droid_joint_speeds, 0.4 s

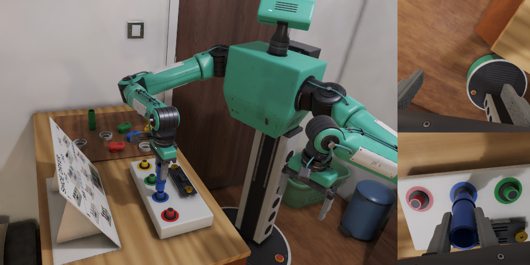R joints 74 22 -76 98 76 -100 88, 564 -38 163, 0 -1 -100, -26 -96 1, 30. L joints 60 73 -43 121 92 -110 45, 453 398 280, 0 0 -100, 0 -100 0, 110. Torso joints 677. Base. Camera 1152 627 833, -65 -58 -49, -70 70 11

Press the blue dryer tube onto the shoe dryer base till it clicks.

[-0.05, 0.00, -0.03, 0.00, -0.05, 0.04, 0.00, 0.81, 0.00, 0.00, 0.00, 0.00, 0.00, 0.00, 0.00, 0.00, 0.000, 0.000, 0.000, 0.000]
